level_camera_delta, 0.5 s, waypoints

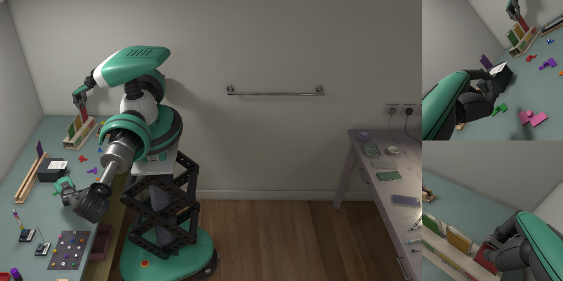R -736 1173 1809, -1 95 -32, -100 0 3, 0, tips 16 39 124, 22 51 126, 5 49 124, -13 47 122, -28 50 109. L -652 1248 1235, -26 87 42, 46 50 -73, 0, tips 33 -78 94, 29 -110 121, 5 -40 64, -10 -37 58, -22 -37 54. Base. Camera 1322, 0 61 79, 100 0 0

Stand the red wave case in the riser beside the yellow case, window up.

R501506500500500500500t501516494i498489496m499499499r500500500l501498499 L500500500t500500501i500501500m500500500r500500500l500501501 B500500500
